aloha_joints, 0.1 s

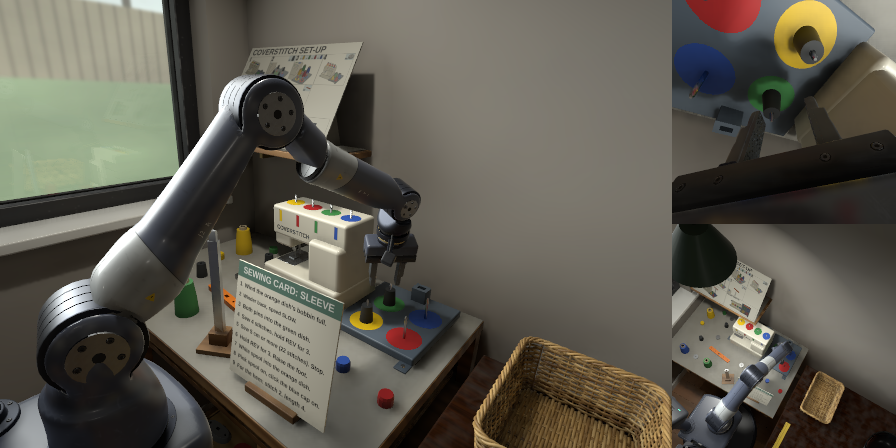R joints 14 46 68 17 57 -67, 629 -90 107, 22 19 -96, -70 71 -2, 48. Torso joints 421. Base. Camera -62 -491 520, 73 59 -33, 64 -77 4
[0.250, 0.810, 1.193, 0.292, 0.987, -1.174, 0.44, 0.421, 0.000, 0.000, 0.000]

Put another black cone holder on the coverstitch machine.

[0.245, 0.687, 1.370, 0.264, 0.944, -1.149, 0.44, 0.421, 0.000, 0.000, 0.000]
